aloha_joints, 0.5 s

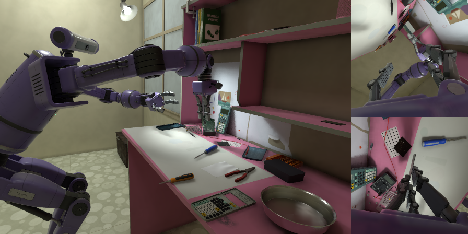R joints 133 78 -88 78 -81 91 114, 718 -313 125, 5 -5 -100, -100 -8 -4, 0. L joints 85 64 -51 107 -12 20 55, 629 -83 153, 18 -98 5, 85 18 50, 94. Torso joints 222. Camera 148 -1121 328, 44 87 -21, 89 -45 2
[1.486, 1.125, -0.889, 1.876, -0.206, 0.357, 0.952, 0.74, 2.327, 1.363, -1.527, 1.358, -1.408, 1.580, 1.992, 0.00, 0.222]

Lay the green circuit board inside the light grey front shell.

[1.489, 1.127, -0.890, 1.878, -0.205, 0.356, 0.955, 0.25, 2.337, 1.462, -1.490, 1.547, -1.401, 1.504, 1.477, 0.00, 0.222]
